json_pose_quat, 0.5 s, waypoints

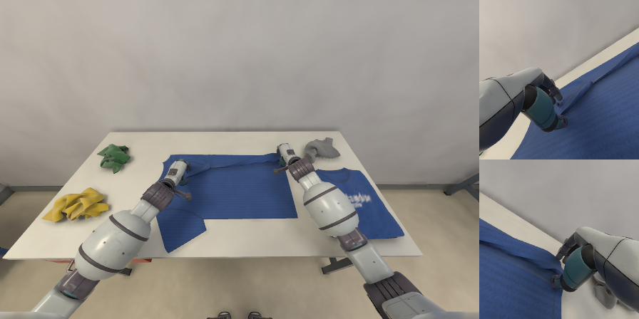R 767 -229 834, 44 1 -90, 90 1 44, 41, tips 22 28 153, 30 89 154, 6 89 154. L 645 269 842, 46 0 -89, -89 -1 -46, 42, tips 21 -27 154, 30 -89 155, 6 -89 155. Base. Head 0 48. Camera 160 0 1497, 67 0 -74, 0 -100 0
{"right": {"position": [0.767, -0.229, 0.834], "rotation": [0.159, 0.686, 0.691, 0.164], "gripper": 0.041, "thumb": [0.022, 0.028, 0.153], "index": [0.030, 0.089, 0.154], "middle": [0.006, 0.089, 0.154]}, "left": {"position": [0.645, 0.269, 0.842], "rotation": [0.165, -0.689, 0.686, -0.166], "gripper": 0.042, "thumb": [0.021, -0.027, 0.154], "index": [0.030, -0.089, 0.155], "middle": [0.006, -0.089, 0.155]}, "base": [0.000, 0.000, 0.000], "head": [0.000, 0.839]}

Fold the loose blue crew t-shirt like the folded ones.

{"right": {"position": [0.773, -0.227, 0.842], "rotation": [0.124, 0.693, 0.698, 0.130], "gripper": 0.049, "thumb": [0.021, 0.020, 0.154], "middle": [0.006, 0.090, 0.155]}, "left": {"position": [0.659, 0.269, 0.847], "rotation": [0.130, -0.697, 0.693, -0.131], "middle": [0.006, -0.090, 0.155]}}
